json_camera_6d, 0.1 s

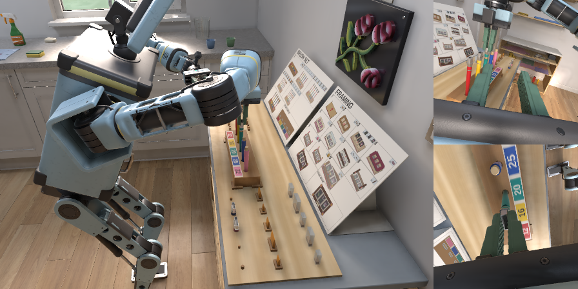R 86 -81 1084, 2 83 56, -100 5 -5, 8. L -51 -240 1259, 33 48 -81, -94 20 -26, 36. Base. Camera 1559, -2 -83 -55
{"right": {"position": [0.086, -0.081, 1.084], "rotation": [0.073, 0.555, -0.829, -0.997, 0.054, -0.052], "gripper": 0.008}, "left": {"position": [-0.051, -0.240, 1.259], "rotation": [-0.031, -0.853, -0.521, -0.944, 0.196, -0.265], "gripper": 0.036}, "base": [0.000, 0.000, 0.000]}

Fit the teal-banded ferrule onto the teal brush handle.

{"right": {"position": [0.086, -0.071, 1.091], "rotation": [0.074, 0.555, -0.829, -0.997, 0.056, -0.052], "gripper": 0.000}, "left": {"position": [-0.051, -0.240, 1.259], "rotation": [-0.031, -0.853, -0.521, -0.944, 0.196, -0.265], "gripper": 0.036}, "base": [0.000, 0.000, 0.000]}
